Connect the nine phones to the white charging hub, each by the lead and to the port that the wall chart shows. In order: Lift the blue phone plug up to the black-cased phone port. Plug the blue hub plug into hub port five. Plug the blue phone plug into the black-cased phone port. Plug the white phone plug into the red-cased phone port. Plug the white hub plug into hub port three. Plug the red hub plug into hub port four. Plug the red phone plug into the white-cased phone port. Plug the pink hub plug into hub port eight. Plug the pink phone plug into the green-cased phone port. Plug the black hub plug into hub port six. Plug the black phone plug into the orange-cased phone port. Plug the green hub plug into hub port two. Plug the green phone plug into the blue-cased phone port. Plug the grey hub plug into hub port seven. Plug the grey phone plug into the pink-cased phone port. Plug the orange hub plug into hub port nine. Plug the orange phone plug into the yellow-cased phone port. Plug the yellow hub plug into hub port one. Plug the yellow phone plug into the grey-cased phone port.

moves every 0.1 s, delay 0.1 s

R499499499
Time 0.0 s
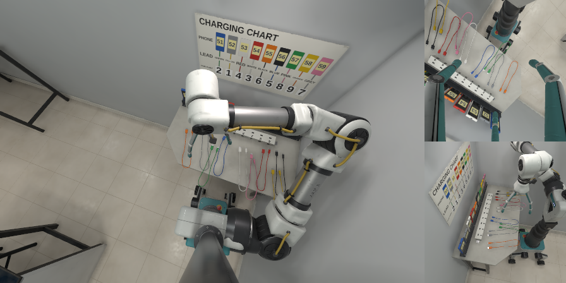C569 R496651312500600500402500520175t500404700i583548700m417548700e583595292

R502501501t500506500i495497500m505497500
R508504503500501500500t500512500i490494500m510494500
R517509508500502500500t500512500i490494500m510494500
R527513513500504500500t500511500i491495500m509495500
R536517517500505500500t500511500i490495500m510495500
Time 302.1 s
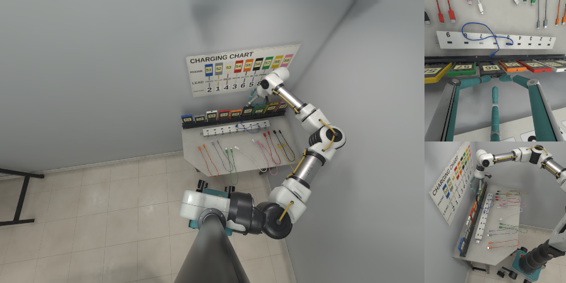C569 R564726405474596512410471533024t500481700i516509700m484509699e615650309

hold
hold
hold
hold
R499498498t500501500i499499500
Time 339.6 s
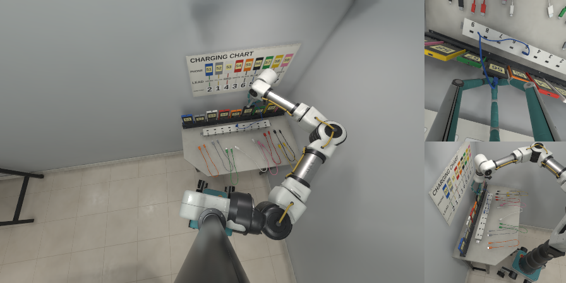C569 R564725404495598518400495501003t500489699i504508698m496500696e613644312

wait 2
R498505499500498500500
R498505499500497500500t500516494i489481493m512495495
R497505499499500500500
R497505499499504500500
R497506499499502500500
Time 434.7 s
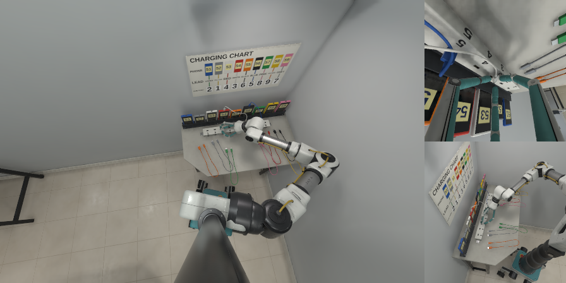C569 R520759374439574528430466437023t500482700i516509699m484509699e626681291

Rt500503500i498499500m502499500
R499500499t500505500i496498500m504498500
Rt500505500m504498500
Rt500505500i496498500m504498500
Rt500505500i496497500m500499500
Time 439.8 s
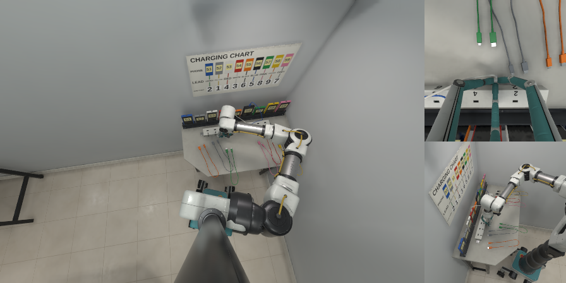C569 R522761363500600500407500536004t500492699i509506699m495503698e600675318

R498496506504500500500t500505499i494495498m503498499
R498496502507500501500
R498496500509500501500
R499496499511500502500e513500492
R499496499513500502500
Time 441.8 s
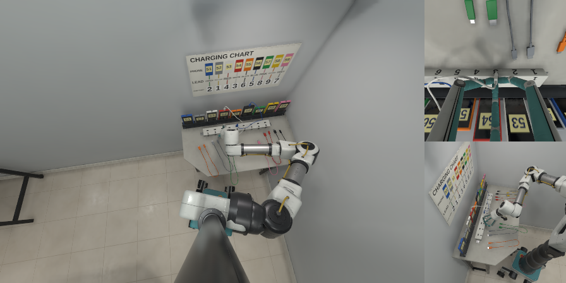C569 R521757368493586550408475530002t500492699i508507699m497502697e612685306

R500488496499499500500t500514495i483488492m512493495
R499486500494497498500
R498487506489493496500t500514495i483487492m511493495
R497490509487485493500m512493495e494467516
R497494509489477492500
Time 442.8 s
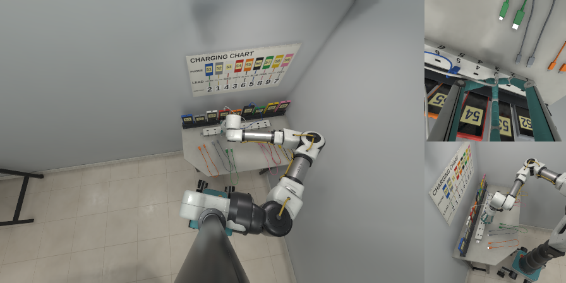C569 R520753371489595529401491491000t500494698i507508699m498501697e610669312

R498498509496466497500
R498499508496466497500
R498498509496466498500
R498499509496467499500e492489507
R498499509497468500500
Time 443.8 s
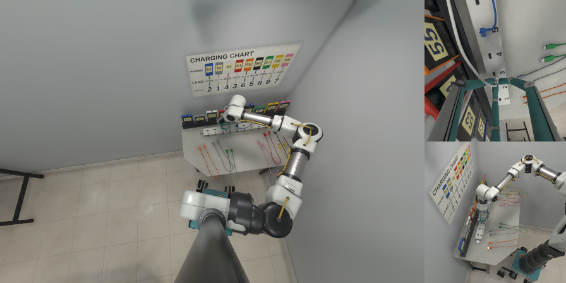C569 R519753377477597501452489413000t500494698i507508699m498501697e603661318

R498499500500492501500
hold
hold
hold
R491499498500500499500
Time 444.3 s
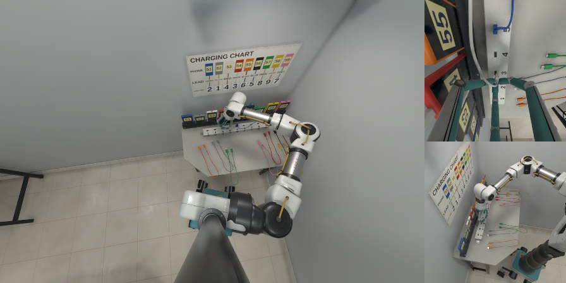C569 R518753377476597497465488407000t500494698i507508699m498501697e602662319

R481499497501500498500e487497508
R468499495501500496500e476496514
R460499493501500495500e469496517
R454500491501500495500e464498518
R453500491501500495500
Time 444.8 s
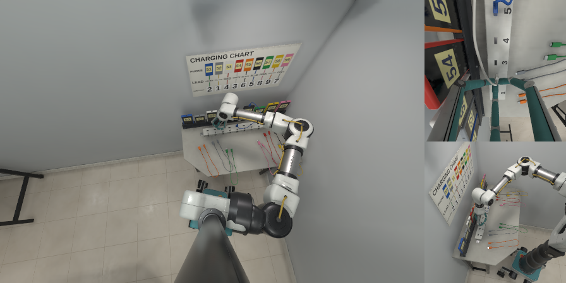C569 R508754376480598497464490407000t500494698i507508699m498501697e595661323

R453499491501500495500
R454499491501500495500
R455499492501500495500
R457500492501500495500
R460502493501500496500e461500509
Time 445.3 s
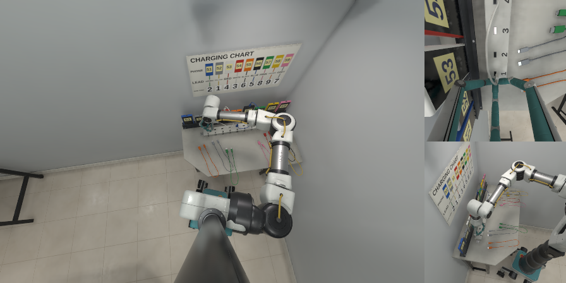C569 R490754372487599498464494407000t500494698i507508699m498501697e578661329

R464505493501500497500e465501507
R475510495501500498500
R486515497
R496517499
R500516499
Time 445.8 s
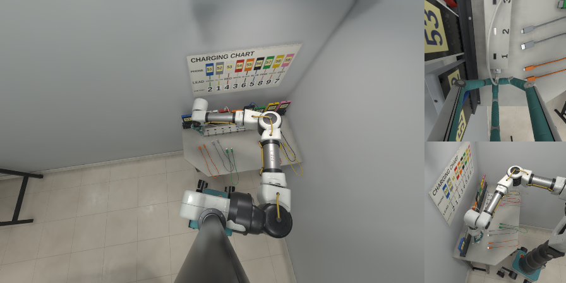C569 R479758370491600499464496407000t500494698i507508699m498501697e566662332

R501513499500500500500
R501509499
hold
hold
hold
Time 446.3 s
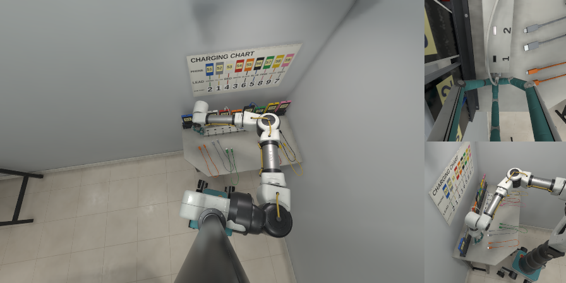C569 R479763370491600499464496407000t500494698i507508699m498501697e565665332

hold
R500500500t500509497i490490495m506497498
R502500500t500507498i492491496m504498499
R503499500t500506498i493492497m503499499
R504499500t500506498i494492497m502499499
R503499500i495493497
R503499500t500505498
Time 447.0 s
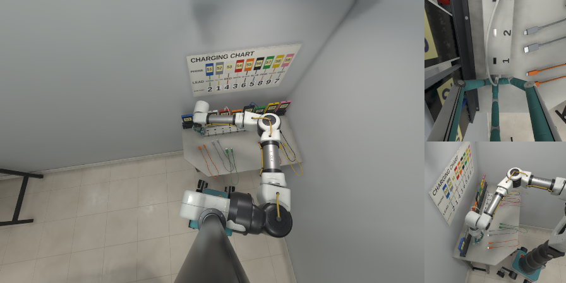C569 R480763371491600499464496407001t500493699i507508699m497502697e566665331

R503499500
R505499500
R506499500t500506498i494492497m505497498
R506499500
R506499501t500505499i496491498
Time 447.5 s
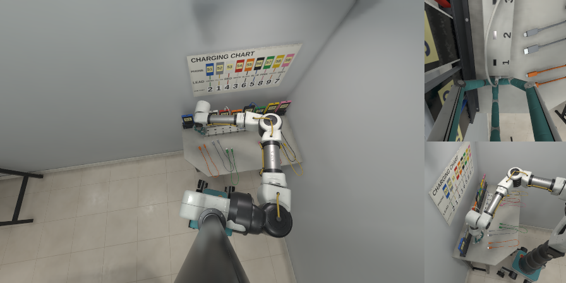C569 R482763371491600499464496407002t500494698i506509699m495503698e568665331

R507499501m505497498
hold
hold
R505500500
Ri499490498m507496497
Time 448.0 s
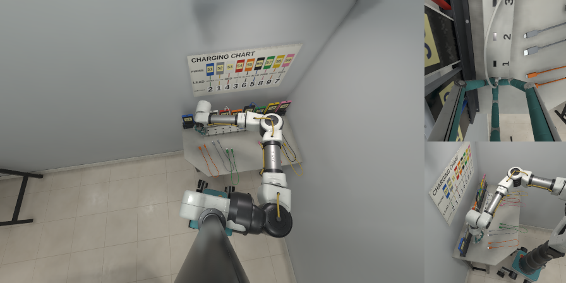C569 R483762371491600499464496407004t500494699i505510699m493504698e569665331

hold
hold
R506499500
R507499501
hold
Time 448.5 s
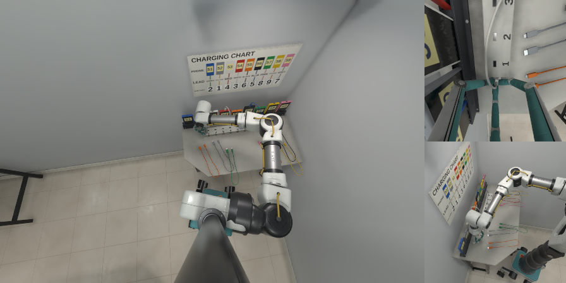C569 R483763371491600499464496407004t500494699i505510699m493504698e570665331

R508500501
R508500501
R508500501
hold
hold
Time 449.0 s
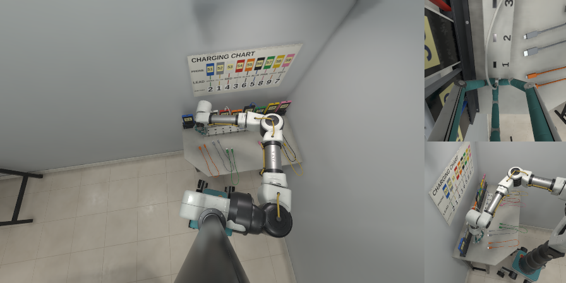C569 R484763371490600499464496407005t500494699i505510699m492505699e570665331

hold
R505500500t499505498i497489497m513493495
R502500500t499505498i496489497
R498500499t499505498
R495499499t499505498i496490497
R495497498t499506498m512493495
R495495498t499507497i495492497m513494494
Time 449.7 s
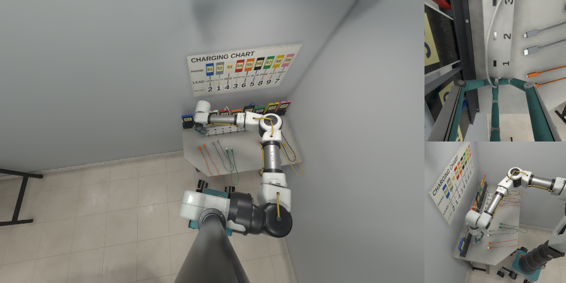C569 R482763371491600499464496407002t500493699i507508699m495503698e568665331

R496491498t499505498i496495498m507497497
R496486498
R498481499e498487502
R502478500i495494498m502499499
R512481502t500505499i494494497m500499500
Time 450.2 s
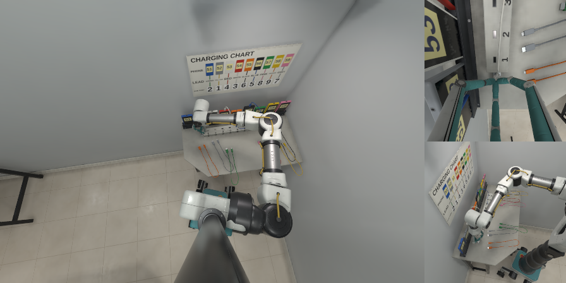C569 R480758371491600499464496407000t500494698i507507699m500501696e567663332

R522488503i493493497m501498500
R526494504t500502501i498496501m498500504
R517497502t500504501i497497501m498500503
Rt500504500i496497500m501499502
Rt500506497i493496497m504497498
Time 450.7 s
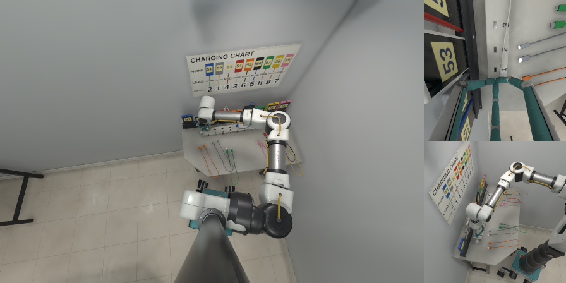C569 R488754372491600499464496407000t500494701i507504701m496503700e573660331

Rt500507497i492496497m506495498
Rt500508497m506495497
R498499499t500506498i493497497m505496498
R495499497500500501500t500498499i500500498m498500499
R491499496500500503500t500489500i507505499m490504500
R487499494499500504500t500487499i510506499m487506500
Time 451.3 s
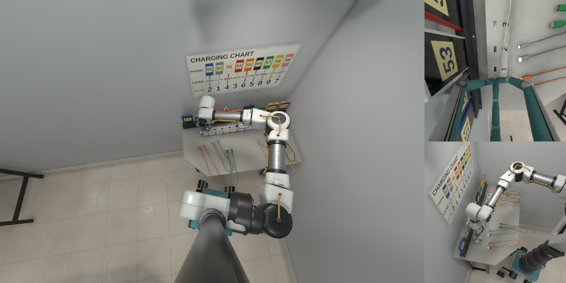C569 R487754372491600499464496407001t500493700i507503699m496504699e573660331

R485498493499500504500t500490500
R483498493499500504500
R483498493499500505500
R483498493499500505500
R484498493499500505500
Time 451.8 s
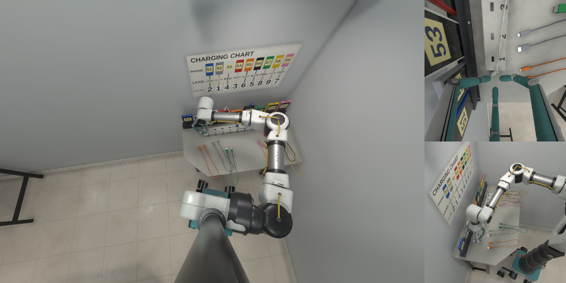C569 R481753369484599498464492407025t500481699i516509699m484510699e573662331

R486499494
R490499495500500503500
R494499497
hold
hold
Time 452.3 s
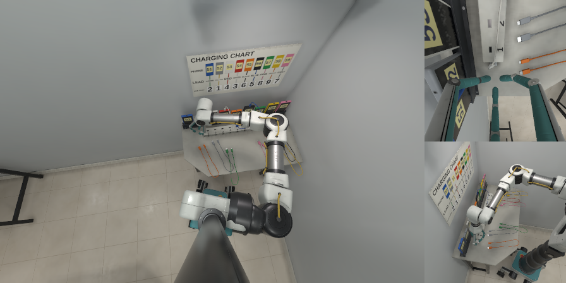C569 R476753367479598497465490407025t500481699i516509699m484510699e573663331

R498501499504500496500
R497503497508500493500
R496506495512500489500
R496507495515500486500
R496509495516500485500e472487505
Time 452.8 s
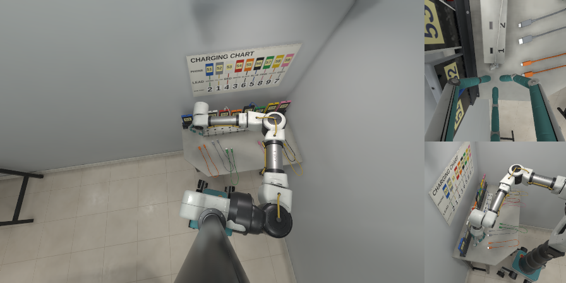C569 R476755367490599508464504407025t500481699i516509699m484510699e568661332

R496508495517500484500
R496509495516500485500
R496508495516501485500
R496509495516501485500
R496509495516500484500
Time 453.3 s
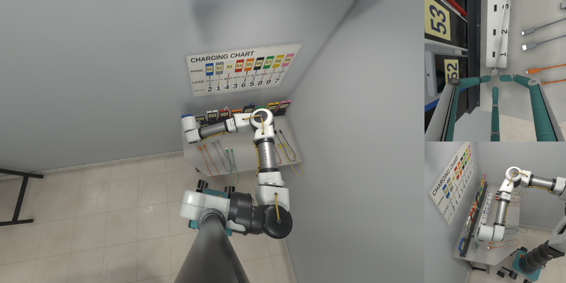C569 R477758367510595530468531411025t500481699i516509699m483510699e556657333

R496508496514500485500
R497507497512500488500e468511497
R498504498508501492500e481512497
R499502498
hold
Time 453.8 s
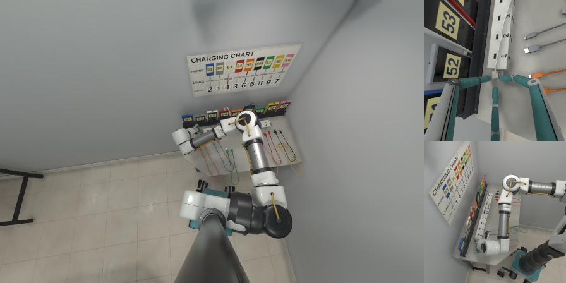C569 R477761367526585546475552418025t500481699i516509699m483510699e542661332

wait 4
R500500499
hold
hold
R502502501e504507500
R504505503e508512500
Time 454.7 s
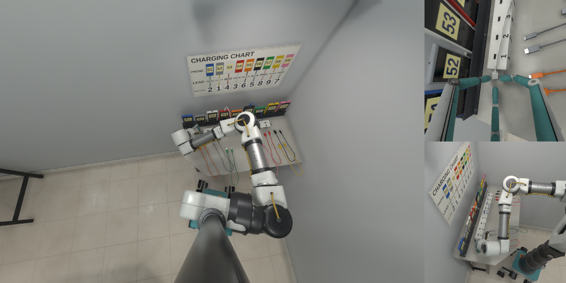C569 R477762367527585546475552419025t500481699i516509699m483510699e541662332

R506508505e509515500
R506509505e510517499
R505508504
R504507503
R503505503
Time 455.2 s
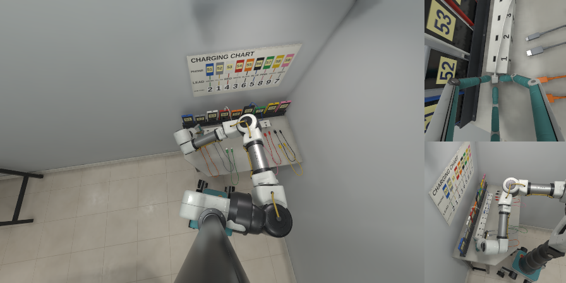C569 R480765369527585546475552419025t500481699i516509699m483510699e544667332

R502504502
R501502501
Ri500500501
hold
Rt500505500i497497501m504498500
Ri496497500
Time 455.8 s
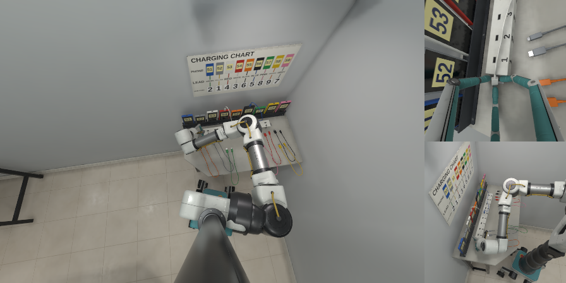C569 R481767370527585546475552419025t500481699i515510699m483510699e545668332

Rt500505500i496496500m504498500
Rt500502499i498498499m502499499
Rt500506498i493495497m506496498
Rt500507497i492494496m507495497
Rt500507498i492494497m507496498
